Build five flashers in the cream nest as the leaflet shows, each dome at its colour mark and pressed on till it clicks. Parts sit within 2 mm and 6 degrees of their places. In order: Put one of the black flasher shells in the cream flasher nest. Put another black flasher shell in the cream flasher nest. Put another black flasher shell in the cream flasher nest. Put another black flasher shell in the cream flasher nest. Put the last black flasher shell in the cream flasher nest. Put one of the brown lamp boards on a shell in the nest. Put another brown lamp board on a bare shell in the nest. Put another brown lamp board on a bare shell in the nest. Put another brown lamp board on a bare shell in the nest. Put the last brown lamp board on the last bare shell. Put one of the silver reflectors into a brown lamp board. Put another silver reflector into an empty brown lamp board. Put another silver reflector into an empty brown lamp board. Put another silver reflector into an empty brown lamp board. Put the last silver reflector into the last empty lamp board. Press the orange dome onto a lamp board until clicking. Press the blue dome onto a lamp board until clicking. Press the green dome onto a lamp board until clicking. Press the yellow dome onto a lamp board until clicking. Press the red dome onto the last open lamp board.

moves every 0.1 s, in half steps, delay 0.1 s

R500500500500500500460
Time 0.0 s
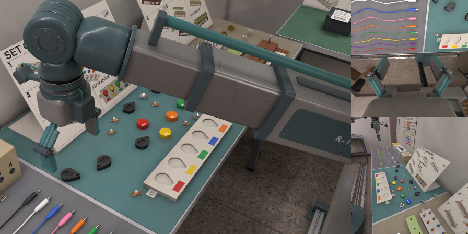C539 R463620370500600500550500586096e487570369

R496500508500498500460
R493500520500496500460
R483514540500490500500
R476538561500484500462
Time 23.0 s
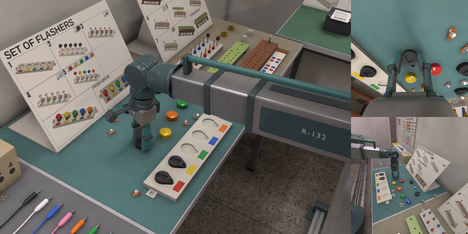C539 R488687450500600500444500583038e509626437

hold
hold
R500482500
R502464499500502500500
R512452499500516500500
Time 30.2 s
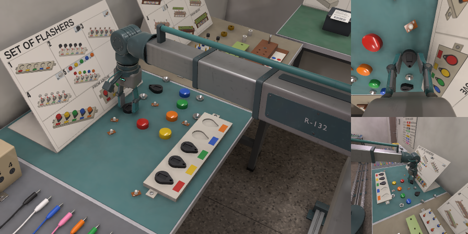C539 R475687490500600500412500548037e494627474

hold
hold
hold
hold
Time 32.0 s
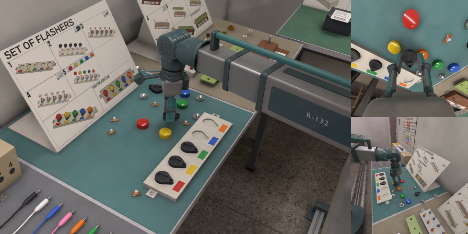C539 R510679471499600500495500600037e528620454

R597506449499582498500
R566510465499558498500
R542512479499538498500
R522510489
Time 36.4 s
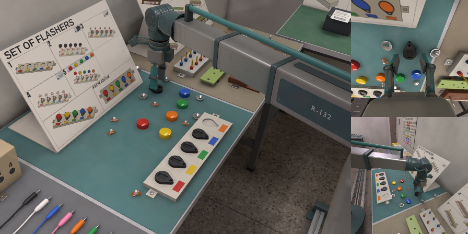C539 R497682519500600500539500592050e512623499

R500508500500502500500
R500516500500504500500
R500524500
R500524500
R500520500
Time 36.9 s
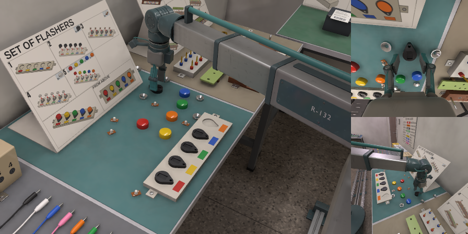C539 R497684519500600500540500592050e512625499

R500514500
hold
hold
R500500500500500500477
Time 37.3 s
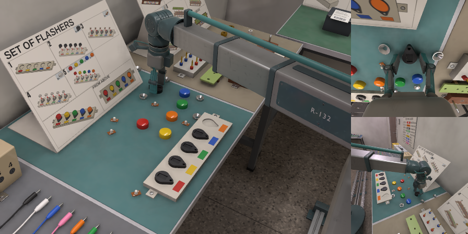C539 R497686519500600500540500592050e512627499

hold
hold
hold
hold
hold
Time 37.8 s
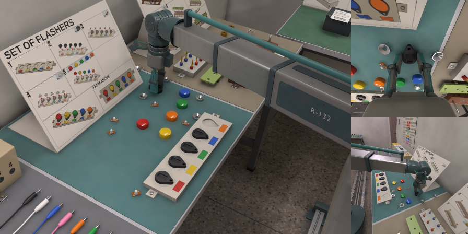C539 R497686519500600500540500592037e512627499

hold
hold
hold
hold
R500482500
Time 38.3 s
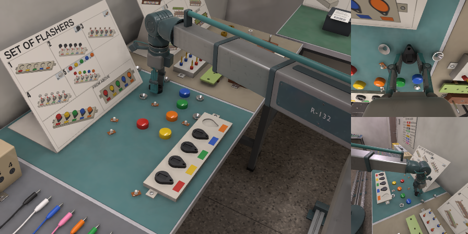C539 R497686519500600500540500592037e512627499

R500464500500502500500
R508452494500516500500
R516456485500534500500
R528470471500564500500
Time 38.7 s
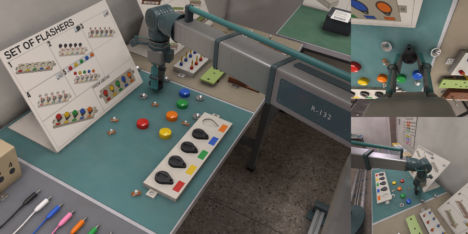C539 R498681518500600500544500590037e512623499

R539484458500588500500
R549496448500610500500
R553500445500620500500
R555500441500626500500
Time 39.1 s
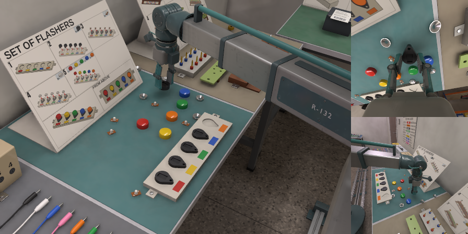C539 R504678512500600500581500559037e518620493

R555500441500628500500
R555500441500628500500
R557500442500628500500
R557500442499628498500
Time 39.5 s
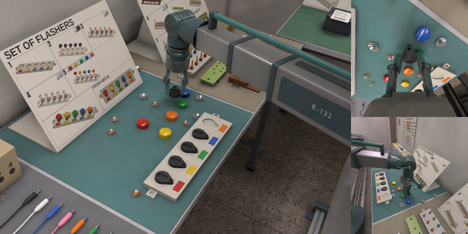C539 R513678502500600500600500492037e527620483

R555500441499628498500
R555500441500628500500
R555500441500628500500
R557500442500628500500
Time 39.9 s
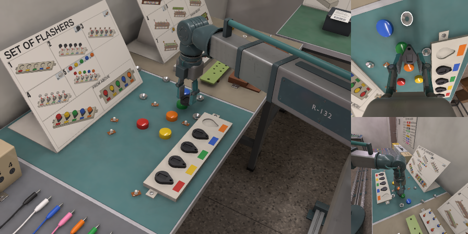C539 R522679493500600500570500428037e536620474

R557500442500630500500
R557500442500630500500
R555500443500626500500
R549502448500612500500
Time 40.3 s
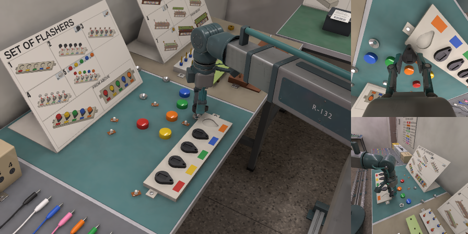C539 R531679483500600500505500400037e545620464

R540506457500594500500
R527510470500566500500
R518512481500542500500
R508510491499522498500
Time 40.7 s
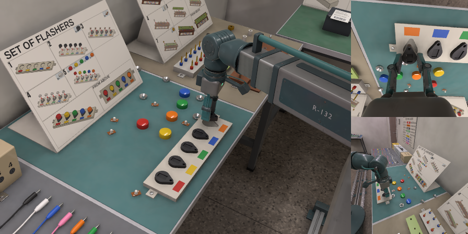C539 R537680476500600500456500410037e552620457

hold
R502502499500504500500
hold
hold
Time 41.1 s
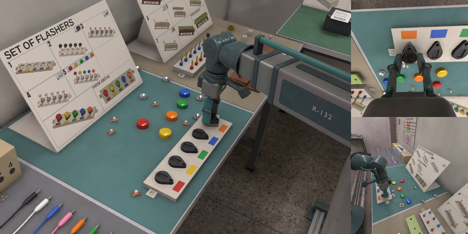C539 R538681476500600500450500413037e553621456

hold
R500506500
R500514500
R500520500
R498520501
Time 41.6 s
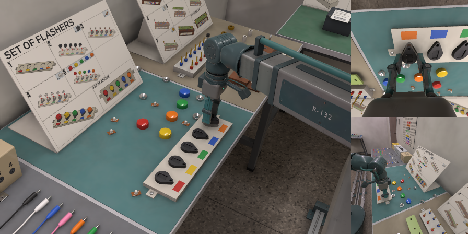C539 R538681476500600500450500413037e553622455

R500516500
R500512500
hold
R500504500
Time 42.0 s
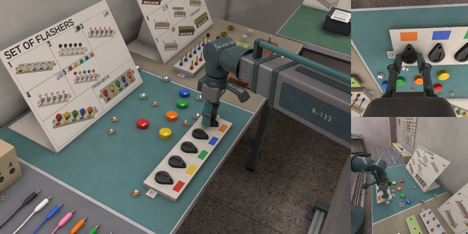C539 R538684476500600500450500413037e553624455

hold
hold
R500502500500500500513
hold
hold
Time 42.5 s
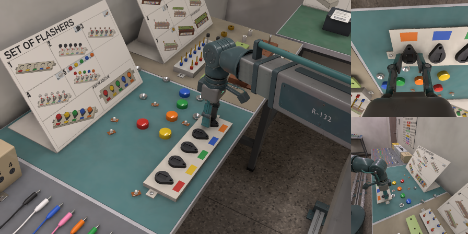C539 R538684476500600500450500413037e553624455

hold
hold
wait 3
R500486500
R497474500500498500470
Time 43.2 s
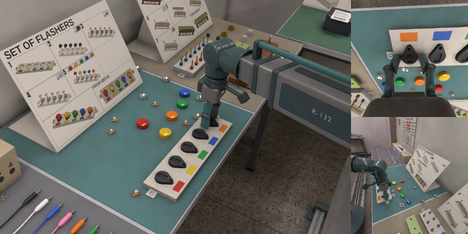C539 R538685476500600500450500413050e553624456

R482470496500492500500
R458476491500482500500
R425486487500466500500
R396494481500452500500
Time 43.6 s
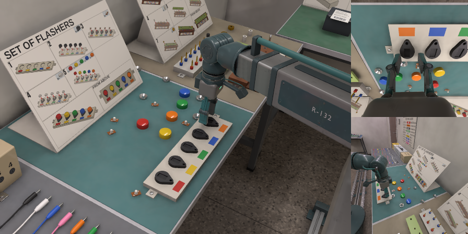C539 R535680475500600500455500411036e551621455

R373498478500442500500
R361500475500436500500
R357500473498434501500
R354500472498434501500
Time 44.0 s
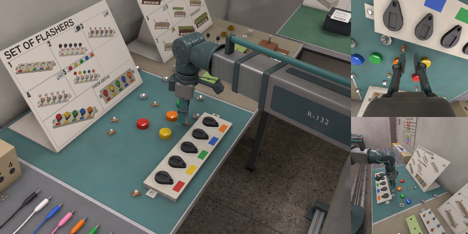C539 R515680471500600501485501401020e535621454

R353500471498434501500
R351500472500434500500
R353500471500432500500
R357500473500434500500
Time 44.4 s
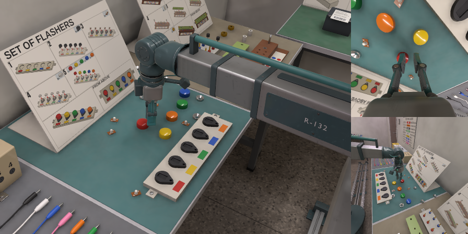C539 R491680467501600500523500403020e513621452

R372502476498440501500
R393502481498452501500
R425506487498466501500
R453510491500478503500
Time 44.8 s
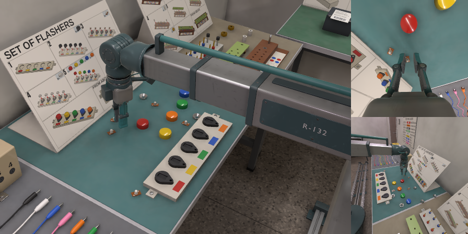C539 R470680463501600500553500415020e493621450

hold
R490506497
hold
R500500500500500500500
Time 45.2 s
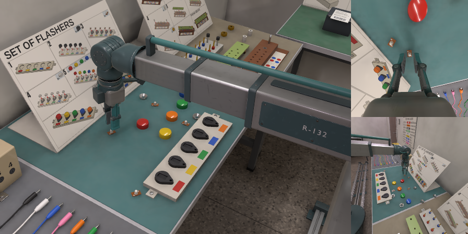C539 R466681462500600500558500419020e487622449

R500500500
hold
R500504500
R500514500
R500522500
R500526500
R500524500
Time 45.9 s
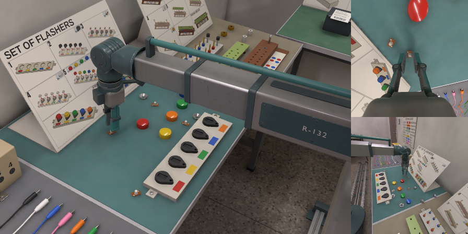C539 R466683462500600500558500419020e487624449

R500518500
hold
hold
R500502500
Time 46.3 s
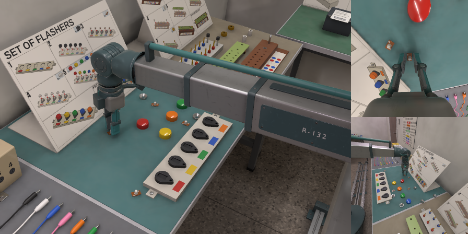C539 R466686462500600500558500419020e487627449

R500500500500500500480
hold
R500500500
hold
hold
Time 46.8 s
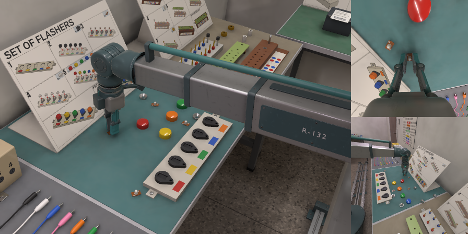C539 R466686462500600500558500419008e487627449

hold
hold
hold
hold
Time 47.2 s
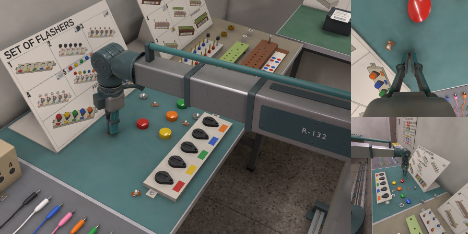C539 R466686462500600500558500419006e487627449

hold
R500482500
R502462499500498500500
R512444486500484500500
R524438469500462500500
R545454444500430500500
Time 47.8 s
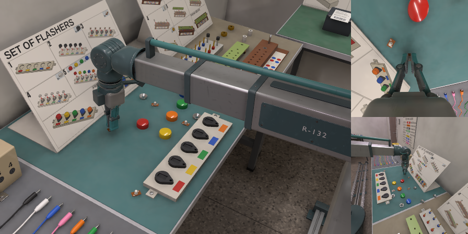C539 R466682462500600500560500420006e488623449

R564474422500402500500
R579492405500382500500
R586498398500370500500
R589500393500364500500
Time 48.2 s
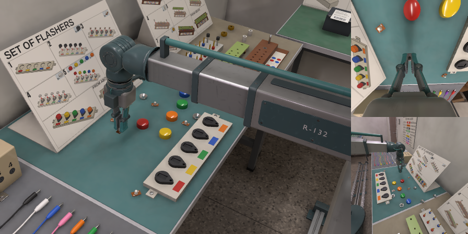C539 R475676451500600500590500455006e497618438

R591500391500360500500
R591500391499360498500
R588500394499362498500
R579502405499376498500
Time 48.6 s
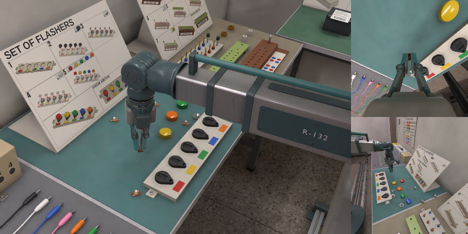C539 R490676433499600500595500530006e512617422

R565506421500396500500
R545510444500428500500
R528512464500454500500
R514510482500476500500
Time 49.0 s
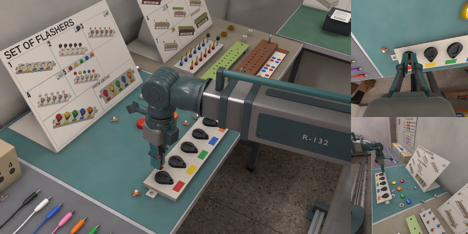C539 R501677420500600500560500580006e524618409

hold
hold
hold
hold
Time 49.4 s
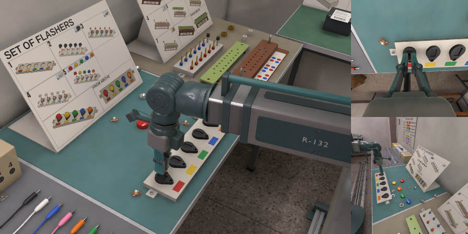C539 R503678417500600500551500586006e526619407

R500508500
R500516500
R500520500
R500520500
R500516500
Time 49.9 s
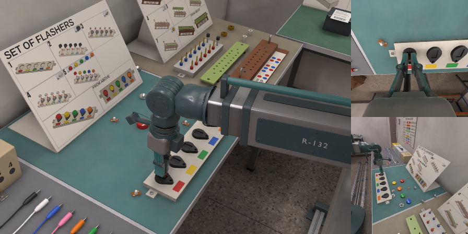C539 R503680417500600500551500586006e526620407

R500512500
R500508500
hold
hold
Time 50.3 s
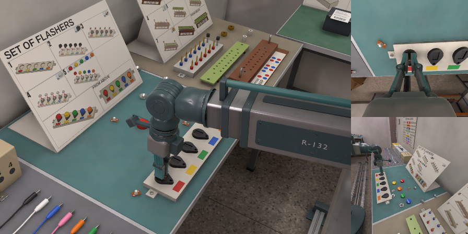C539 R503682417500600500551500586006e526622407

R500502500500500500513
hold
hold
hold
hold
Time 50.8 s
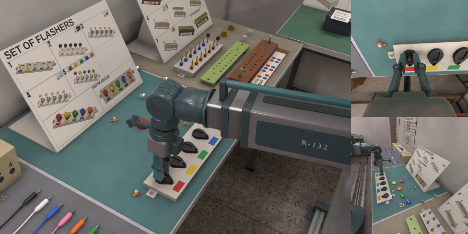C539 R503682417500600500551500586019e526622407

hold
R500486500
R497474500500498500500
R488468491500486500500
R473472480500472500500
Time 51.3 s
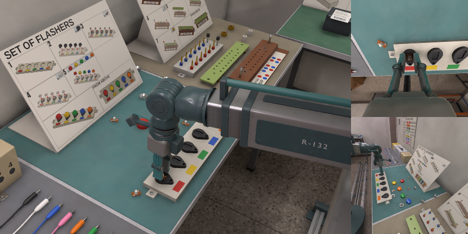C539 R503681417500600500551500586019e526621407

R451482465500448500500
R434494452500430500500
R429510449500424500500
R434522452500432500500
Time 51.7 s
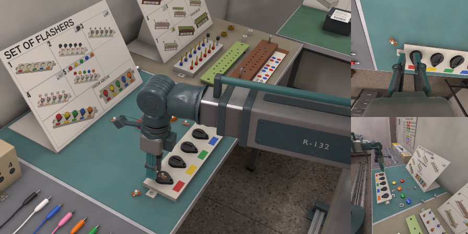C539 R497677413500600500530500595019e520618404

R451526465500450500500
R468522477500466500500
hold
R494506495
